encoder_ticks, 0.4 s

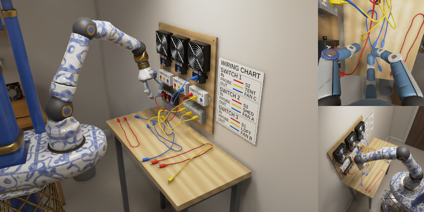R joints -36 27 -4 96 -20 59 -125, 503 189 170, 17 -28 -95, -96 18 -22, 18, tips 0 -34 147, 8 4 147, -7 4 147. Torso joints 508. Base. Camera 179 -1123 771, 23 87 -44, 96 -28 -4
1637,2355,2000,3138,1821,2722,631,18,0,-34,147,8,4,147,-7,4,147,508,0,0,2048

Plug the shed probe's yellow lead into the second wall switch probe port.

1559,2384,1984,3168,1722,2733,587,18,0,-34,147,7,4,146,-6,4,147,508,0,0,2048
